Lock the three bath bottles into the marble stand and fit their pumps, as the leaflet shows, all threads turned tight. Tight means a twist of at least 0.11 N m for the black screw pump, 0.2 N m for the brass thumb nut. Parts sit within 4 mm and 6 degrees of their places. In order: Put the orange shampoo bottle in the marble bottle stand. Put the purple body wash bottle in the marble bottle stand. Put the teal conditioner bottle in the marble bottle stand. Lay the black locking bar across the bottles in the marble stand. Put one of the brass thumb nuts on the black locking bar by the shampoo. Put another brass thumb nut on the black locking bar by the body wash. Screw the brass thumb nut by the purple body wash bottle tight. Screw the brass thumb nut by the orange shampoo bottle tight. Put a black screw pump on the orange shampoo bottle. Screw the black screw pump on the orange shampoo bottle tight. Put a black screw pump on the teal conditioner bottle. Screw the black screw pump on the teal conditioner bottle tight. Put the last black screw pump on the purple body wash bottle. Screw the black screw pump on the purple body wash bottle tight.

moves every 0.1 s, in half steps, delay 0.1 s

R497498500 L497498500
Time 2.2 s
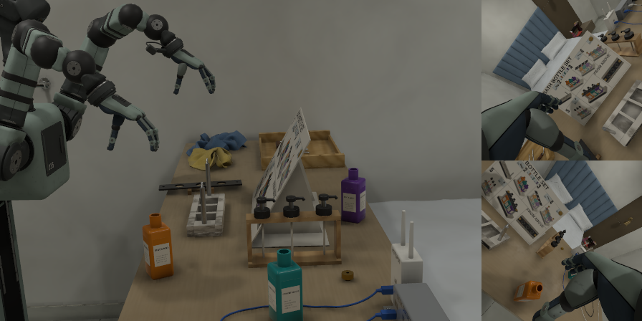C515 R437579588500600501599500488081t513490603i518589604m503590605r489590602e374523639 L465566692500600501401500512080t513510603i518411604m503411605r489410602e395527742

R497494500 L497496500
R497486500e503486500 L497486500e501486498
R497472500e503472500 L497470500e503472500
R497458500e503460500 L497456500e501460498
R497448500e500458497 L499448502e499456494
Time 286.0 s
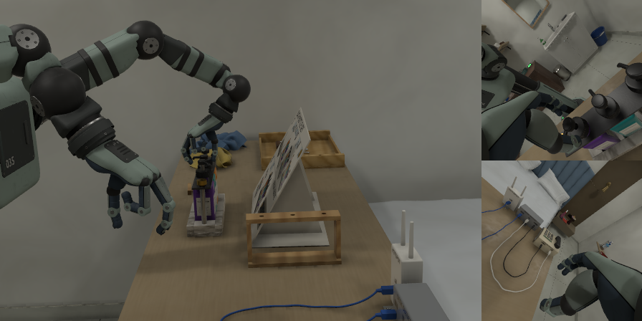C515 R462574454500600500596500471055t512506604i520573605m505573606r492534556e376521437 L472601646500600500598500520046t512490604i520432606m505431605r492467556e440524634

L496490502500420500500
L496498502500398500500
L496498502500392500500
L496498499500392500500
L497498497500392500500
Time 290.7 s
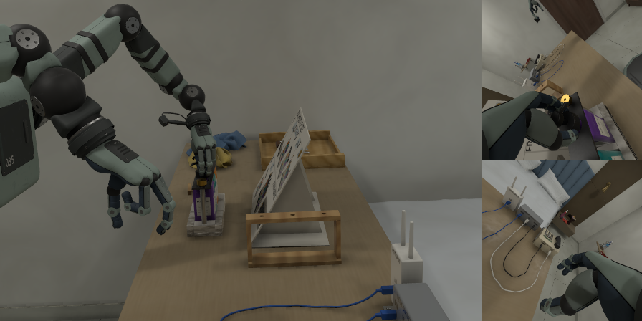C515 R462574454500600500596500471055t512506604i520573605m505573606r492534556e376521437 L472611646500600500484500599028t513481604i520440605m505440605r492466548e430521648

L496500502500604500500
L496500502500602500500
L497500503502604501500
L499500502502596501500r499499499e530532473
L497500500502580501500
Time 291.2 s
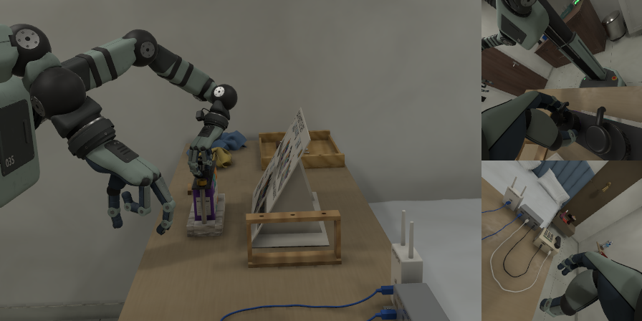C515 R462574454500600500596500471055t512506604i520573605m505573606r492534556e376521437 L472612646500600500571500570028t512481604i520440605m505440605r492465547e438534645

L497500500500556500500e522504464
L497500500500526500500
hold
hold
L496498502500500500500
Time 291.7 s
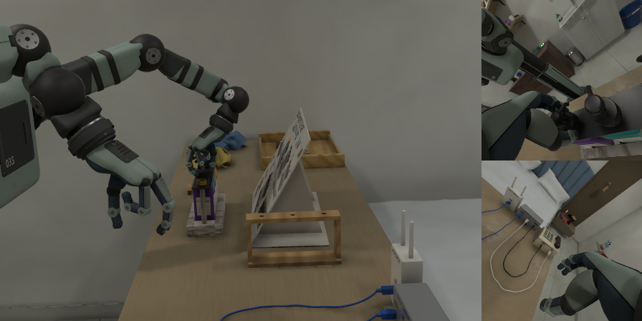C515 R462574454500600500596500471055t512506604i520573605m505573606r492534556e376521437 L472612646500600500590500543028t512481604i520441605m505440605r491464547e441534641

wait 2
Lt501488498i499507499m500506498
Lt500499500i500501500m500501500
Lt500501500i500499500m500499500
hold
Lt500500499i500499500m500499500
L497500500t500501500i500499500m500499500
L497500500t500504500i500496500m500496500
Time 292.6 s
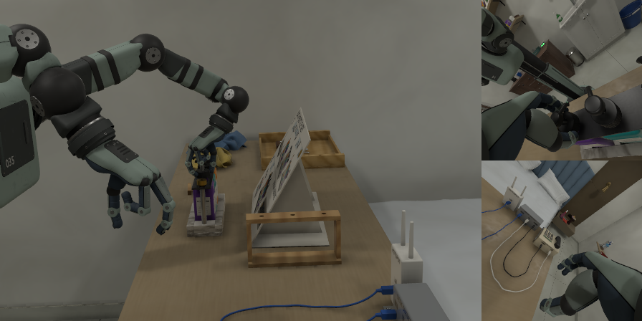C515 R462574454500600500596500471055t512506604i520573605m505573606r492534556e376521437 L472612647500600500590500543033t512484604i521438606m505438606r491464547e441534641

Lt501508500i500493499m500491499r500501504
Lt501506500r501502505
Li499496500m501496500r501502506
Lm501500500r500501505
hold
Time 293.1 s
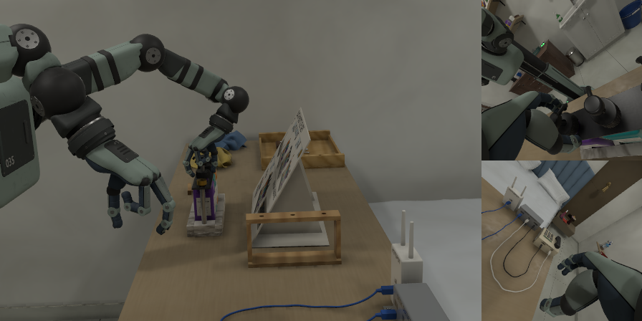C515 R462574454500600500596500471055t512506604i520573605m505573606r492534556e376521437 L472612647500600500590500543047t512490604i520431605m505430605r492466553e441534641

L497492500m500501500r500500502
L496480499
L496466499r500500501
L494456501500498500500
L496454499500490500500
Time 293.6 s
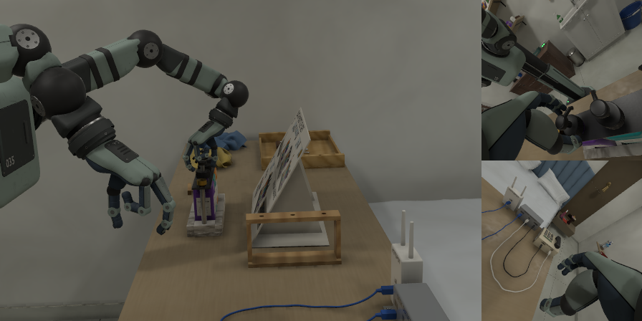C515 R462574454500600500596500471055t512506604i520573605m505573606r492534556e376521437 L472605647500600500590500544047t513491604i520431605m505431605r491466555e439530642

L496462499500476500500
L496474499500454500500
L496488502500426500500
L497496500500408500500
L496500499500400500500
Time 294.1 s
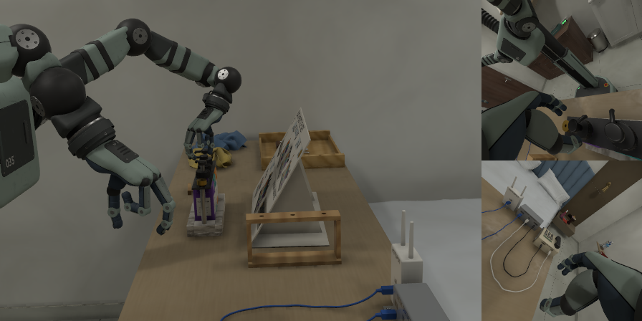C515 R462574454500600500596500471055t512506604i520573605m505573606r492534556e376521437 L471600647500600500557500582047t513491604i520431605m505431605r491466555e431524649

L497498497500400500500
L497498497500400500500
L498498499500400500500
L498498499500402500500e452446492
L498498499501400498500
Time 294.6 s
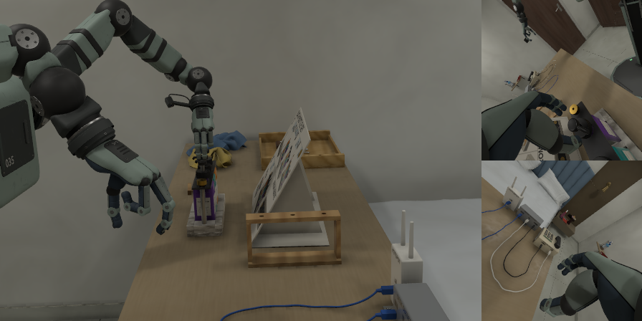C515 R462574454500600500596500471055t512506604i520573605m505573606r492534556e376521437 L471600646499600500470500595047t513491604i520431605m505431605r491466555e419510649

L498498499501400498500
L498498499500400500500
L498498499502400501500e486456447
L500498500502402501500
L501498498501402498500e507466423
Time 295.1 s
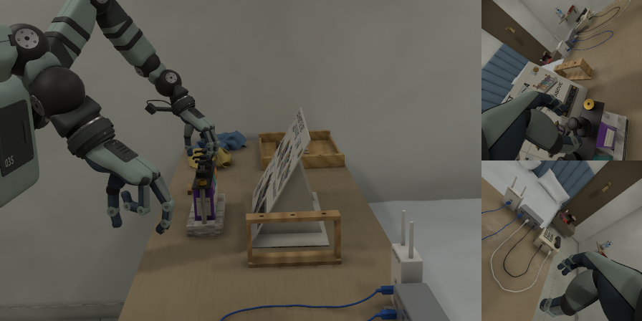C515 R462573454500600500596500471055t512506604i520573605m505573606r492534556e377521437 L471600646499600500406499534047t513491604i520431605m505431605r491466555e412498639

L501504498501414498500
L498516499501442498500
L499530502500470500500
L497542503
L499544504
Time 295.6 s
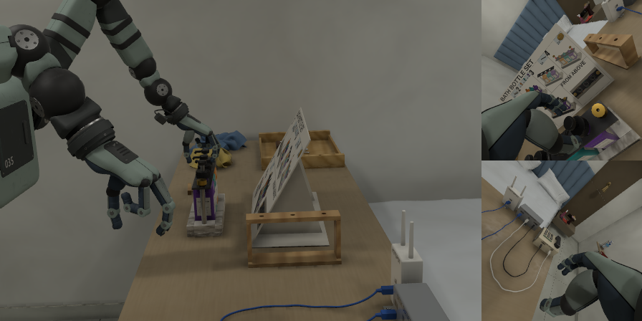C515 R462574454500600500596500471055t512506604i520573605m505573606r492534556e377521437 L471606646500600500401500489047t513491604i520431605m505431605r491466555e418497629

L499538502
L497526500
hold
hold
hold
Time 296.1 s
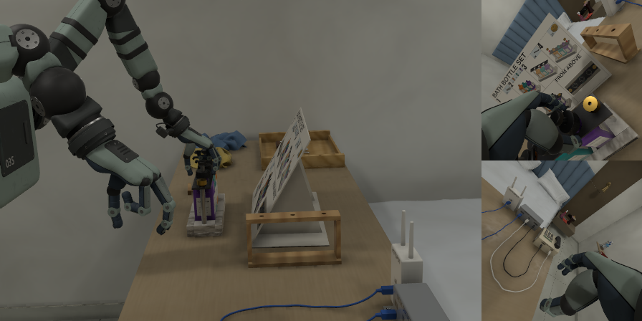C515 R462574454500600500596500471055t512506604i520573605m505573606r492534556e376521437 L471611646500600500401500489047t513491604i520431605m505431605r491466555e422501632

L499500502
Lt500496500i500503500m500503500
Lt500493500i500506500m500506500
Lt500490500i500509500m500509500
Lt500489500i500511500m500511500
Lt500490500i500510500m500510500
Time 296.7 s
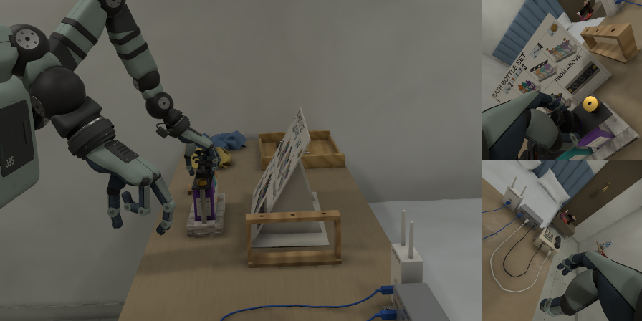C515 R462574454500600500596500471055t512506604i520573605m505573606r492534556e377521437 L471612646500600500401500489033t513483604i520438606m505438605r491466555e422501632

Lt500497499i500501499m500500499
Lt501488497i499504498m500503498r500500498
Lt502480494i499507497m499506496
L497498500500510500500i499509498m499508497r500500497
L497498500500534500500t502480495i499513498m499511497
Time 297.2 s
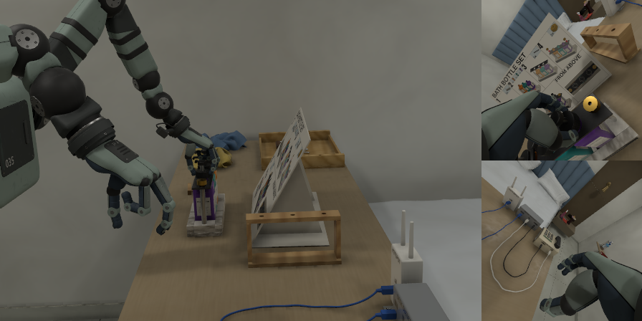C515 R462574454500600500596500471055t512506604i520573605m505573606r492534556e377521437 L471612646500600500401500490029t512481604i520439605m505439605r491466554e421501632

L499498502498562499500i499513497m500511497r500500498
L499498502498586499500r500500498
L497500503498598499500t502480494r500500498
L497500503501602498500
L497498500501602498500i499511497m500509497r500499498
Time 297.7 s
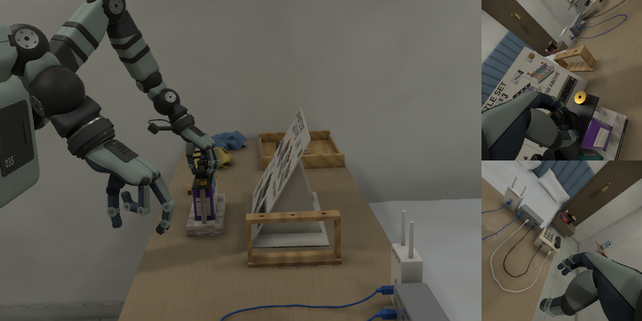C515 R462573454500600500596500471055t512506604i520573605m505573606r492534556e376521437 L471612646500600500416500555028t513481604i520440605m505441605r491466550e421509645

L497498500500604500500
L497498500499604502500
L497498500499602502500t501480494r500499498
L494498501498604499500
L494498501498604499500
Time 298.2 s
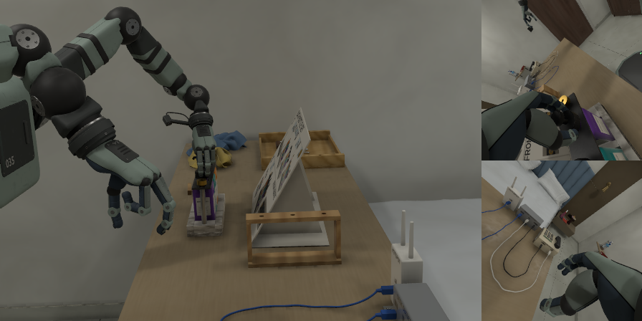C515 R462574454500600500596500471055t512506604i520573605m505573606r492534556e376521437 L472612646500600500495500600028t513481604i521440605m505440605r491465548e430523649

L496500502500602500500
L496498502502602501500
L496498502502602501500
L496500502500604500500e539524452
L496498502500594500500e537500430
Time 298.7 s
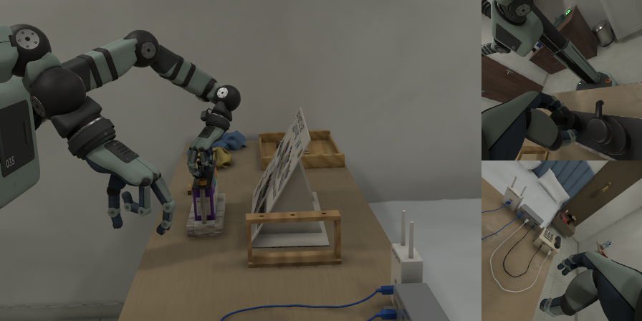C515 R462574454500600500596500471055t512506604i520573605m505573606r492534556e376521437 L472612646500600500579500562028t512481604i521440605m505440605r491464547e440534643

L494498501500578500500e533490419
L494498501502556501500
Le512498466
L496498502500506500500
hold
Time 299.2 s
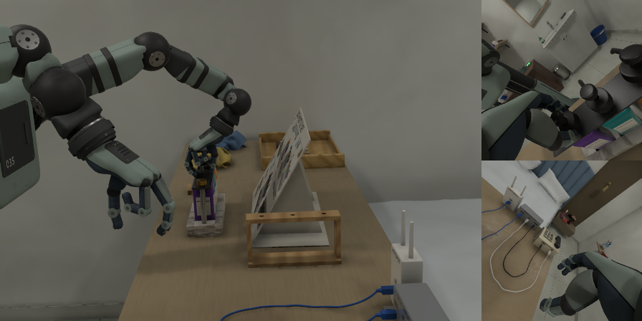C515 R462574454500600500596500471055t512506604i520573605m505573606r492534556e376521437 L472612646500600500599500516028t512481604i521440605m505440605r491464547e445532629

hold
Lt501488498i499506499m500505499
L496498502500500500500t500499500i500501500m500501500
Lt500501500i500499500m500499500
hold
Lt500500499i500499500m500499500
Lt501500500i500499500m500499500
Lt501504500i500496500m500495500
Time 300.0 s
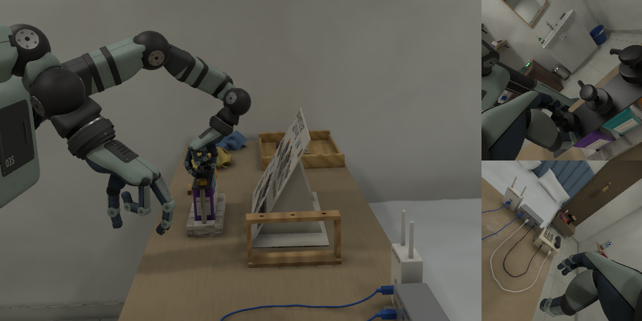C515 R462574454500600500596500471055t512506604i520573605m505573606r492534556e376521437 L472612646500600500599500515033t512484604i521438605m505438605r491464547e445532629

Lt501508500i500493500m500493500r500501504
hold
Lt500503500r500501505
Lr500501504
Li499500500r500501504
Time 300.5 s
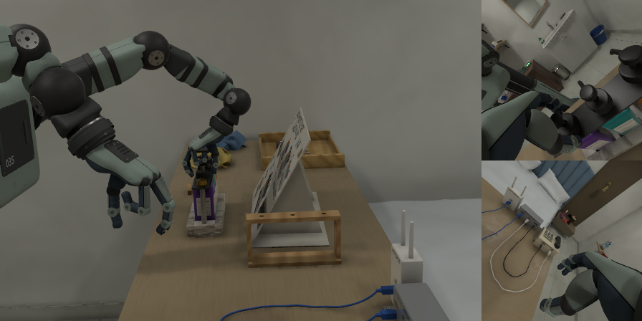C515 R462574454500600500596500471055t512506604i520573605m505573606r492534556e376521437 L472612646500600500599500515046t513491604i521432605m505431605r491466552e445532629

L497494500
L496482502
L496468502
L494454501500498500500
L494454501500490500500
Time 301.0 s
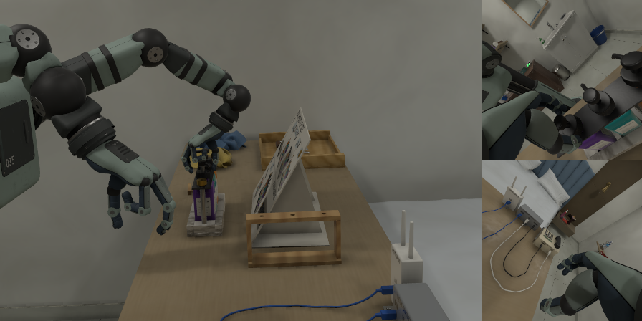C515 R462574454500600500596500471055t512506604i520573605m505573606r492534556e376521437 L472607647500600500599500516046t513490604i520432605m505431605r491466555e443528631

L496462502500476500500
L497476500500452500500
L497488500500422500500
L496496502500400500500
L496500502500392500500
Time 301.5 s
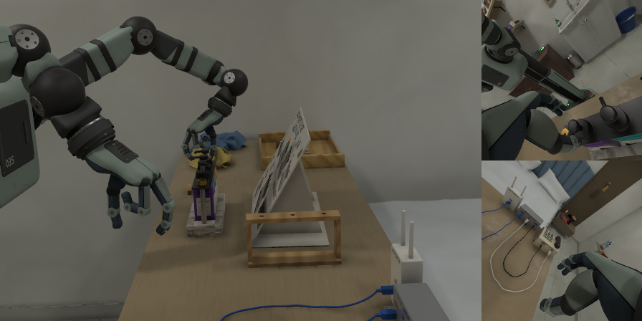C515 R462574454500600500596500471055t512506604i520573605m505573606r492534556e376521437 L471600647500600500583500556046t513490604i520432605m505431605r491466555e433523645

L496500499500392500500
L497498497500394500500
L498498496500392500500
L498498496500392500500
L497498497500392500500e433452509
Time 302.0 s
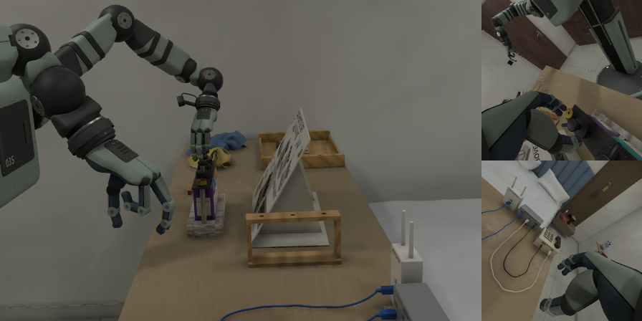C515 R462574454500600500596500471055t512506604i520573605m505573606r492534556e376521437 L471600646499600500498500600046t513490604i520432605m505431605r491466555e418513653

L498498499501392498500
L497498500503392500500e460448473
L497498500503394500500e499444432
L501498498500392500500e527448401
L503498497500392500500
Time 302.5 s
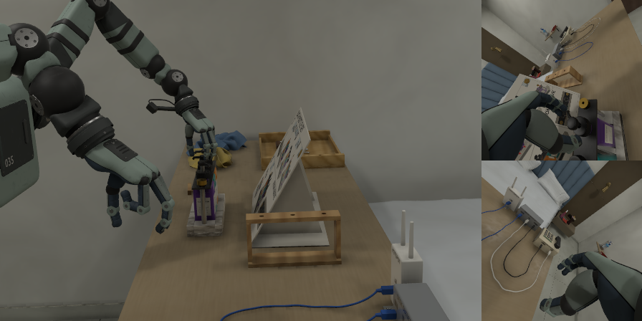C515 R461573454500600500596500471055t512506604i520573605m505573606r492534556e377521437 L470600647499600500415499553046t513490604i520432605m505431605r491466555e412499641

L501496498501392498500e516466405
L500496500501394498500
L499502502501408498500
L500514500501438498500
L500530500500466500500
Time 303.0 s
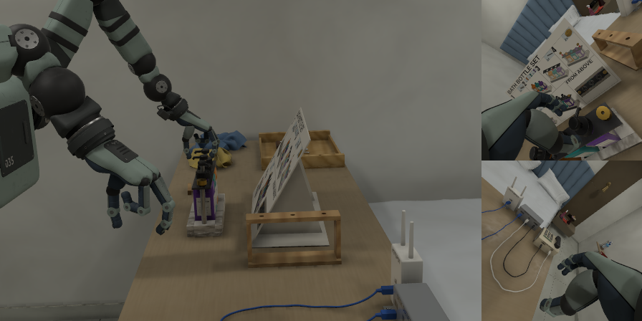C515 R462574454500600500596500471055t512506604i520573605m505573606r492534556e377521437 L471601646500600501406500467046t513490604i520432605m505431605r491466555e418494618

L500542503
L499544504498496499500
L497538503
L497528500
L497514500
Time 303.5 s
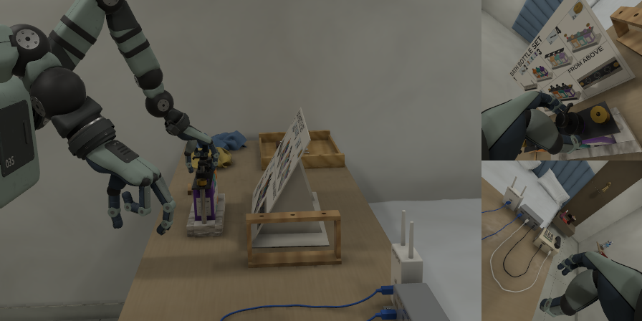C515 R462574454500600500596500471055t512506604i520573605m505573606r492534556e376521437 L471611646500600500409500458046t513490604i520432605m505431605r491466555e426500619

hold
hold
hold
Lt500497500i500503500m500503500
Lt500493500i500506500m500506500
Lt500490500i500509500m500509500
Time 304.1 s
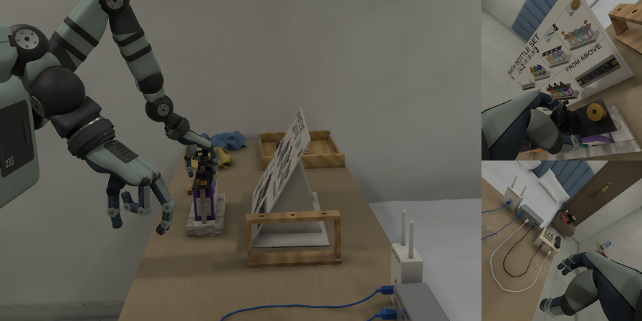C515 R462574454500600500596500471055t512506604i520573605m505573606r492534556e376521437 L471612646500600500409500458043t513489604i520433605m505433605r491466555e426501619

Lt500489500i500511500m500511500
Li500501500
Lt501496499i500502499m500501499
Lt501487496i499505498m500504497r500500498
Lt501486496i499507498m500506497
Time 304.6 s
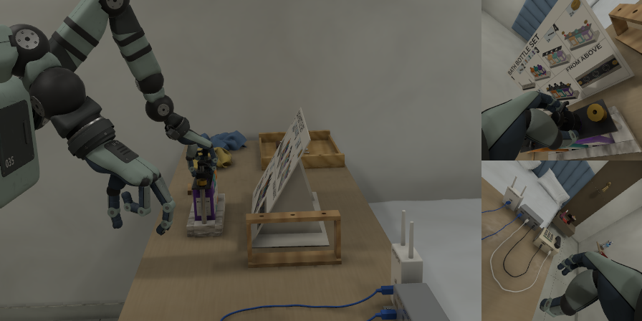C515 R462574454500600500596500471055t512506604i520573605m505573606r492534556e376521437 L471612646500600500409500458030t513482604i520438605m505439605r491466555e426501619

L497498500500510500500t501486497i499509499m500508498r500500497
L497498500500532500500
L499498502500556500500t501486497m500509498r500500498
L497500503500580500500t500485496i499509498r500500498
L496500505500594500500t500484496m500508497r500500498
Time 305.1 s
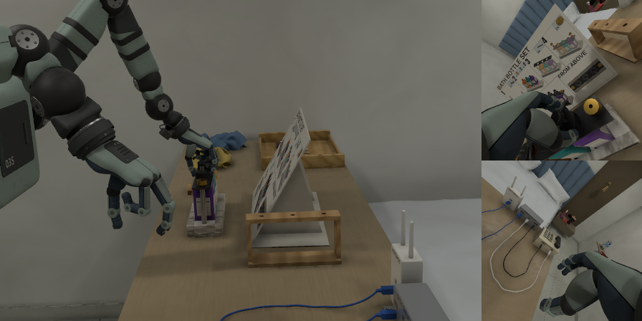C515 R462574454500600500596500471055t512506604i520573605m505573606r492534556e376521437 L471612646500600500400500494029t513481604i520439606m505440605r491466551e422502632

L497500503498600499500t501482496i499510498m500509497r500500498
L499500502498602499500t501480494i499511497m500510496r500499498
L497500500500602500500r500499498
L497500500500602500500
L497500500500600500500r500499499
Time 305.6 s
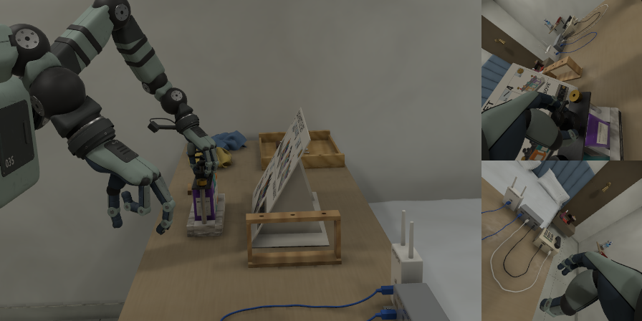C515 R462574454500600500596500471055t512506604i520573605m505573606r492534556e377521437 L471612646500600500435500576028t513481604i520440605m505441605r491465548e423511646

L496500502500600500500
L496500502500600500500
L497500503500600500500
L497500503500600500500
L496500502500594500500
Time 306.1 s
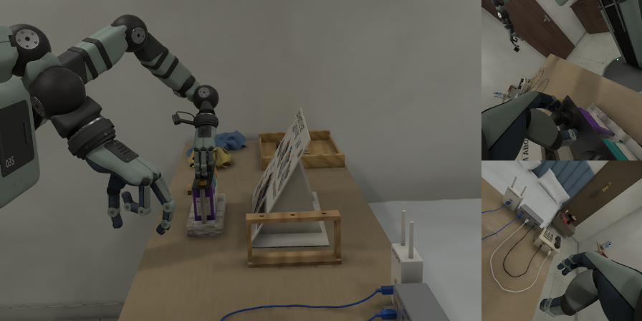C515 R462574454500600500596500471055t512506604i520573605m505573606r492534556e376521437 L472612646501600500521500598028t515480604i520439605m505440605r491465548e432526649

L496500502502578501500
L495500503502556501500t497481495m500510497r500499499
L495500503500528500500
L495500503499510502500t494482495i499513497
hold
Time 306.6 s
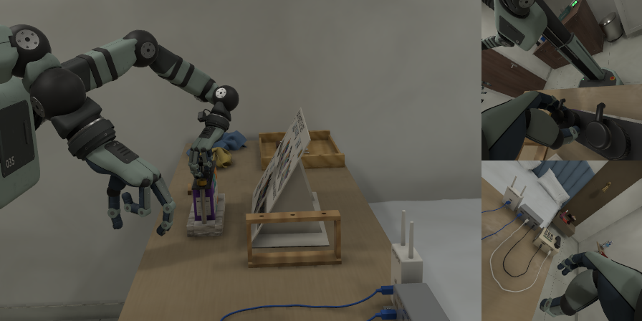C515 R462574454500600500596500471055t512506604i520573605m505573606r492534556e376521437 L472612646501600500559500580028t518480604i520439605m504441605r491464547e436533648

Lt492482494
L493500502
Lt491482495
hold
Lt494489497i500507499m501506498
Lt499498500i500501500m500501500
Lt501500500i500499500m500499500
Lt500501500
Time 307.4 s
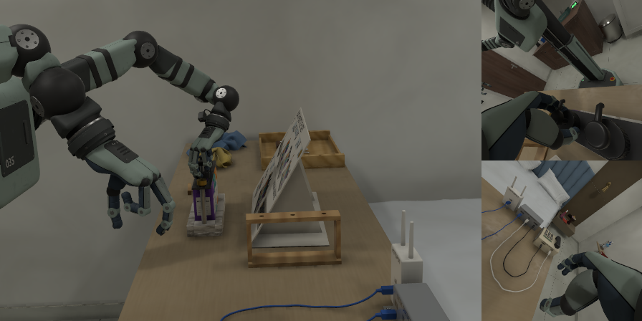C515 R462574454500600500596500471055t512506604i520573605m505573606r492534556e376521437 L472612646500600500560500580029t517481604i520438605m504440605r491464547e436533648

Li500499500m500499500
Lt500501500i500499500
Lt500504500i500496500m500497500
Lt498508500i500493500m501492500r500501503
Lt497507500i500495500m502492499r500501504
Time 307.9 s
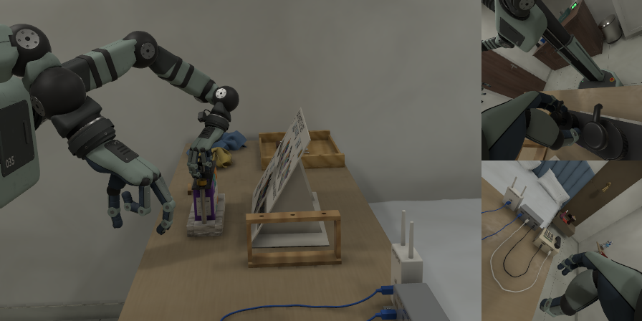C515 R462574454500600500596500471055t512506604i520573605m505573606r492534556e376521437 L472612647500600500560500580038t517485604i520433605m504435606r491464547e436533648

Lt496505500i500498500r500501504
Lm501499500r500501505
Lt498501500m500501500r500501504
Lr500501504
Lt499500500m500501500
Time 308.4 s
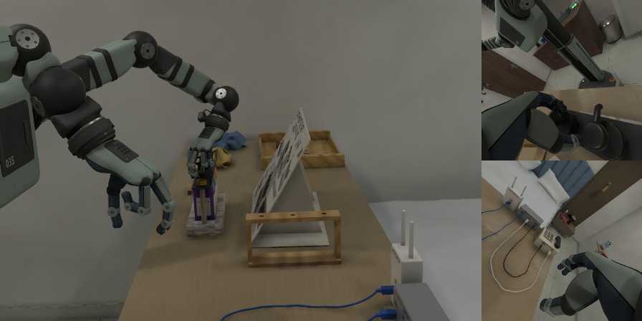C515 R462574454500600500596500471055t512506604i520573605m505573606r492534556e376521437 L472612647500600500559500580046t513490604i520431605m505431605r491466555e436533648

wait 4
L496498499
hold
hold
L496480499
L497458497
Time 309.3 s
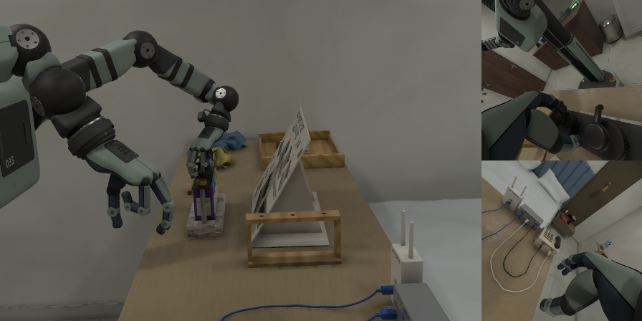C515 R462574454500600500596500471055t512506604i520573605m505573606r492534556e376521437 L471611647500600500560501580046t513490604i520431605m505431605r491466555e436532648

L500430497501496498500
L502412491500490500500
L516406472500472500500
L528416453500454500500
L536428444500446500500
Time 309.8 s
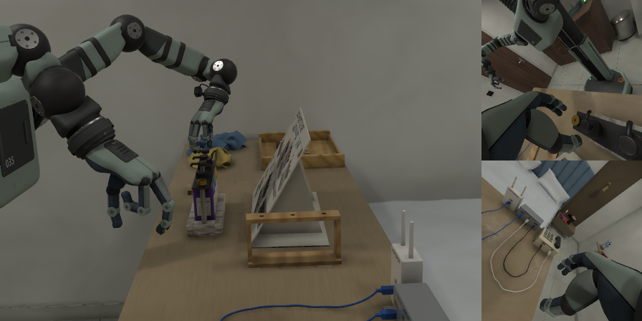C515 R462573454500600500596500471055t512506604i520573605m505573606r492534556e376521437 L475590641500600500543500590046t513490604i520431605m505431605r491466555e428520650

L535444446500446500500
L527460458500458500500
L516474474500472500500
L506486487498486499500
L500494497
